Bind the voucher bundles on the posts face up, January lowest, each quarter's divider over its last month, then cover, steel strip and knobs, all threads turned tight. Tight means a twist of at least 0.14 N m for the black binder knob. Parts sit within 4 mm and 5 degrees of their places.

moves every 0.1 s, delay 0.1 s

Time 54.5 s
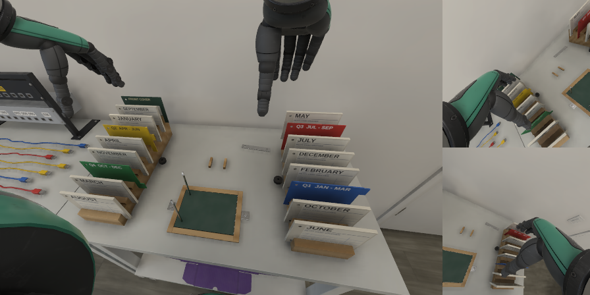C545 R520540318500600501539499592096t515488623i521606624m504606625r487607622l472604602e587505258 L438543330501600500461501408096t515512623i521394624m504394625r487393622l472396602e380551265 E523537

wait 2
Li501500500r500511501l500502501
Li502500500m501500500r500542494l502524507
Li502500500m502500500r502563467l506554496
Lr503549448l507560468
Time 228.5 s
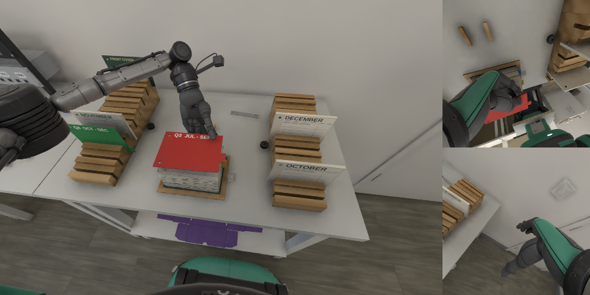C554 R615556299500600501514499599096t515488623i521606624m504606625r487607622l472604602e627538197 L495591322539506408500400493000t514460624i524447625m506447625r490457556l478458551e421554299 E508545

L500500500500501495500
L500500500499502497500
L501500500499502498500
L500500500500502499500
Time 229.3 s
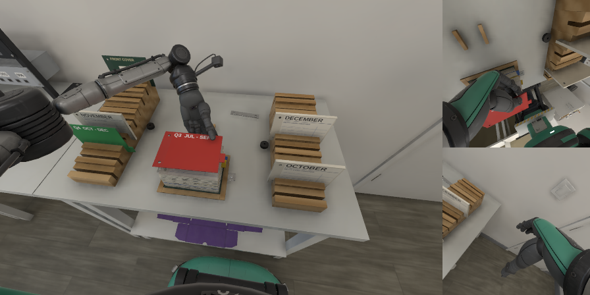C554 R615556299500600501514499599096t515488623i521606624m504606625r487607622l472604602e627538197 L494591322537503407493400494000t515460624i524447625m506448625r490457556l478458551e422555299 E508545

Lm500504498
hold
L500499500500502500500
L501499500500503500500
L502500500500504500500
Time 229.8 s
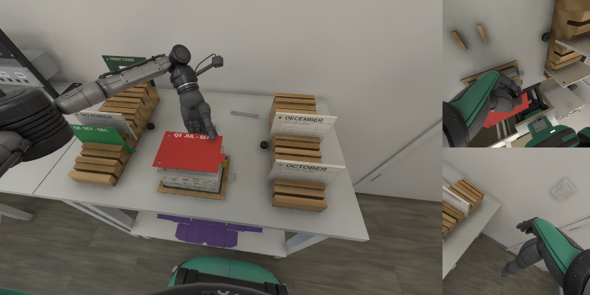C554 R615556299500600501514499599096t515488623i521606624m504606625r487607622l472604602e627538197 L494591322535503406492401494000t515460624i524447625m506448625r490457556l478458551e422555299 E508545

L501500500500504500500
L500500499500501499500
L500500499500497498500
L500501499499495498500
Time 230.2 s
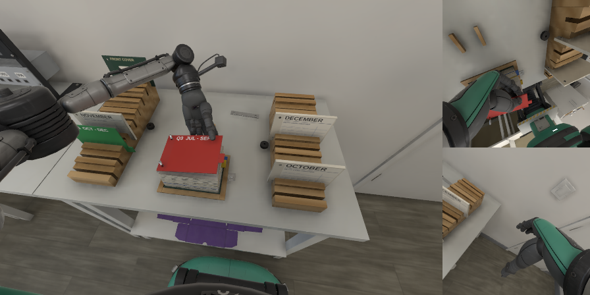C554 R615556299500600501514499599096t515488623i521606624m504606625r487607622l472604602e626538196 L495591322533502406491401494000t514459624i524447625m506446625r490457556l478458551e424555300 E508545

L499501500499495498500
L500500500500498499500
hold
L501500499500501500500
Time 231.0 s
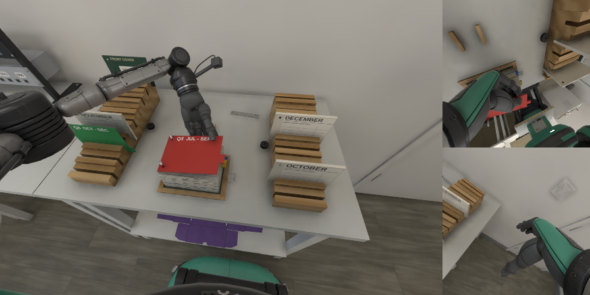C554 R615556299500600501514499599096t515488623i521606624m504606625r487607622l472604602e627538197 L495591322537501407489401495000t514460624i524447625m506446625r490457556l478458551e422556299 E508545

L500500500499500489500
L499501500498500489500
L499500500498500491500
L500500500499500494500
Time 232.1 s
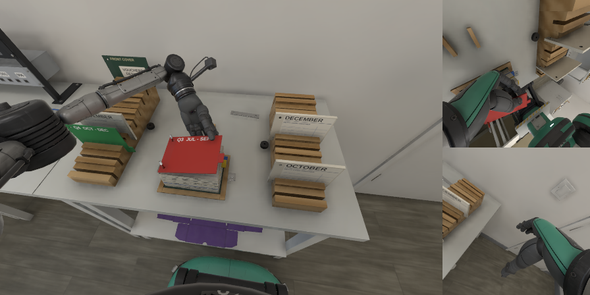C554 R615556299500600501514499599096t515488623i521606624m504606625r487607622l472604602e627538197 L494591322536493407473404497000t515460624i524447625m506447625r490457556l478458551e421560297 E508545

L501499502501500500500t500501500i499498500m500498500
L501498508508500499500t500502500i500498500m500497500
L502496515515500498500t500505500i500494500m500494500r500501501l500501501e498488503
L504493516519500498500t500505500r500500503l500502504e495486503
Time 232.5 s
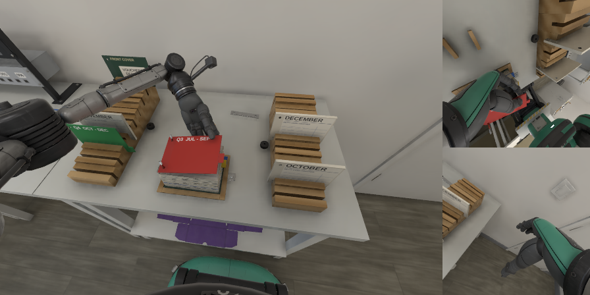C554 R615556299500600501514499599096t515488623i521606624m504606625r487607622l472604602e627538197 L495591323536497407472404493003t514462625i524444626m506445625r490457556l478458551e422559298 E508545

L505489513519499498500i500496500m500496500r500501504l500501503e491487501
L508482506519497499500t501502500r501503504l501502503
L512474500520496499500r500502504l501502503
L515472495520496500500r500501503l501501503
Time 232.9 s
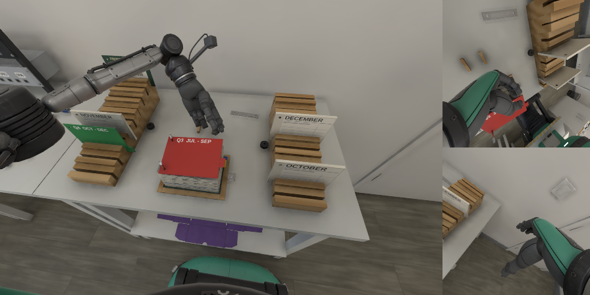C554 R615556299500600501514499599096t515488623i521606624m504606625r487607622l472604602e626538196 L497588329537521410471410467014t514467625i524439626m506439625r490459560l478460555e418553298 E508545

L518474492519496500500t500502500i500498500m500499500r500500502
L522479488519495500500r500500502l501500501
L524483486518495500500i500499500r500500502l500500501
L516490490512497500500r500500502
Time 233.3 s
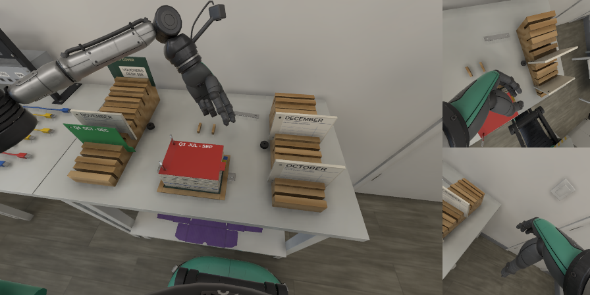C554 R615556299500600501514499599096t515488623i521606624m504606625r487607622l472604602e627538197 L505578326543546422474423441017t515469625i524437625m506438625r490460564l479462558e411548296 E508545

L506496496l500499501
hold
hold
L514499491507498500500
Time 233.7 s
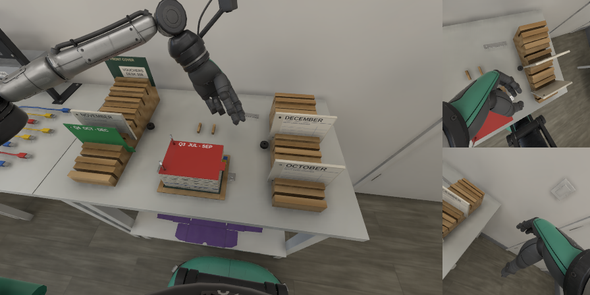C554 R615556299500600501514499599096t515488623i521606624m504606625r487607622l472604602e627538197 L509576324544554428476430433017t515469625i524437625m506438625r490460566l479461559e410546296 E508545

L528497480515497500500e502492502
L536495474519496500500e506489505
L537494473520496500500
L537495473520495500500
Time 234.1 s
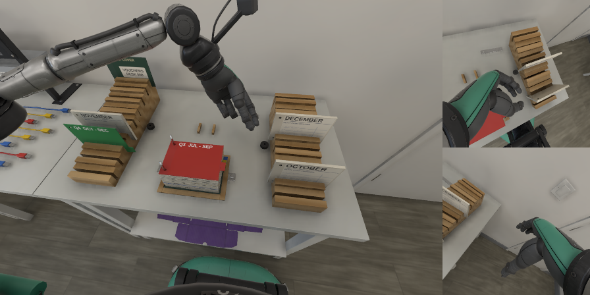C554 R615556299500600501514499599096t515488623i521606624m504606625r487607622l472604602e627538197 L519575318547565440479443421017t515469625i524437625m506438625r490460566l479461559e412544297 E508545

L537495474520495500500
L537496474519495500500
L537497474519496500500
L537500477520496500500e544489513
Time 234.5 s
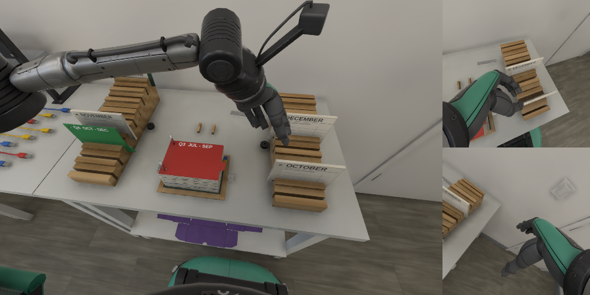C554 R615556299500600501514499599096t515488623i521606624m504606625r487607622l472604602e627538197 L534574308549579464485467407017t515469625i524437625m506438625r490460566l479461559e422540302 E508545

L537505480520495500500e549491511
L536511484520495499500e553496507
L535516488519496499500e552501503
L531517492517496500500e549502499
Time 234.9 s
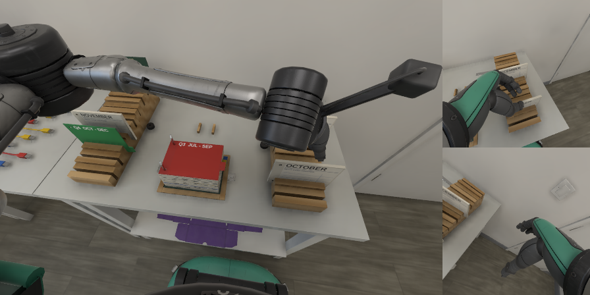C554 R615556299500600501514499599096t515488623i521606624m504606625r487607622l472604602e627538197 L550576301551586491491494401017t515469625i524437625m506438625r490460566l479461559e442537306 E508545

L526515494514497500500e542503496
L515510496509498500500
hold
hold
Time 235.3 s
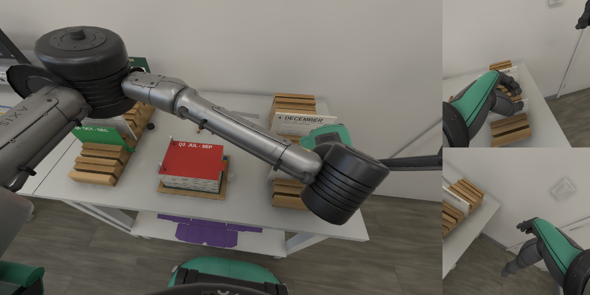C554 R615556299500600501514499599096t515488623i521606624m504606625r487607622l472604602e626538197 L560583299550586510495514401017t515469625i524437625m506438625r490460566l479461559e458538306 E508545

hold
hold
hold
L500508500
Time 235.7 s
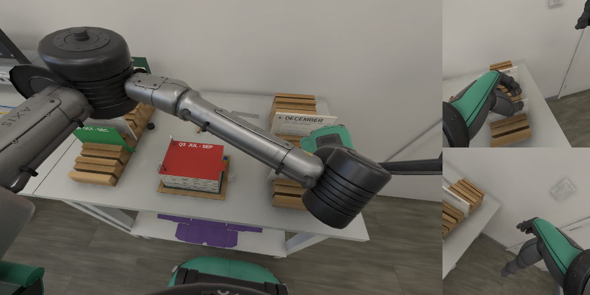C554 R615556299500600501514499599096t515488623i521606624m504606625r487607622l472604602e627538197 L561583299550586510495515401017t515469625i524437625m506438625r490460566l479461559e459538305 E508545

L500516500
L500519500
L500517500
L499510500
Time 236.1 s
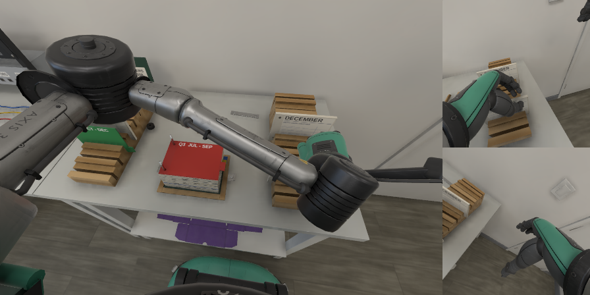C554 R615556299500600501514499599096t515488623i521606624m504606625r487607622l472604602e627538197 L561588299550586510495515401017t515469625i524437625m506438625r490460566l479461559e459541305 E508545

Le501499500
L500500499
Lt500496500i500503500m500502500
Lt500494500i500505500m500504500
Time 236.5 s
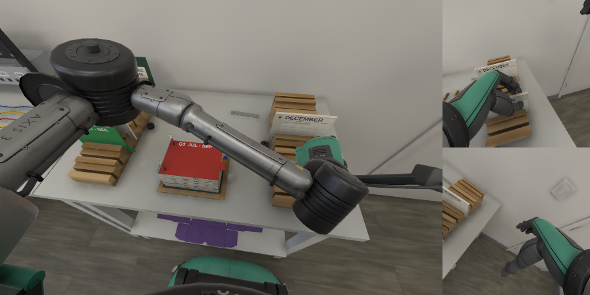C554 R615556299500600501514499599096t515488623i521606624m504606625r487607622l472604602e627538197 L560591299550586510495515401017t515469625i524437625m506438625r490460566l479461559e459542305 E508545

Lt500494500i500506500m500504500
Lt500495500i500506500m500504500
Lt500495500i500506500m500504500
Lt500499499i499501499m500505500
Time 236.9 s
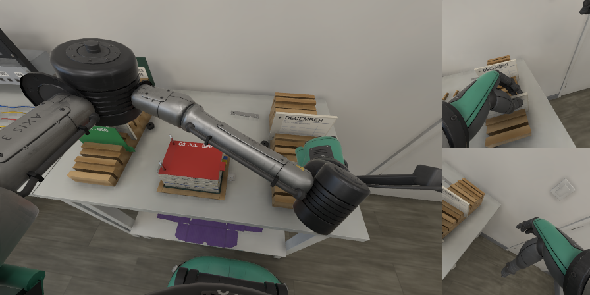C554 R615556299500600501514499599096t515488623i521606624m504606625r487607622l472604602e627538197 L561591299550586510495515401006t515463625i524443626m506442625r490460566l479461559e459542305 E508545

Lt500496499i499503499m500501500
Lt501490497i498506498m500502498r500499499l500500499
Lt501485495i498508497m500505497r500500497l501500497
Lt502484495i498509497m500506497
